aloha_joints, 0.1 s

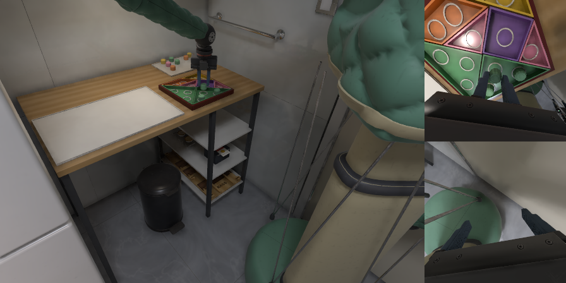R joints -50 7 -5 86 -14 -13 25, 23 -272 448, 40 -1 -92, -4 -100 -1, 110. L joints 44 84 -82 123 63 -62 41, 465 500 914, 0 0 -100, -8 -100 0, 27. Torso joints 890. Base. Camera -589 512 1405, 79 -5 -62, -3 -100 4
[0.765, 1.471, -1.431, 2.143, 1.105, -1.077, 0.709, 0.25, -0.874, 0.128, -0.091, 1.500, -0.247, -0.223, 0.432, 1.00, 0.890, 0.000, 0.000, 0.000]

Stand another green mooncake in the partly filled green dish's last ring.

[0.758, 1.462, -1.435, 2.132, 1.097, -1.069, 0.711, 0.24, -0.874, 0.128, -0.091, 1.501, -0.247, -0.223, 0.432, 1.00, 0.890, 0.000, 0.000, 0.000]
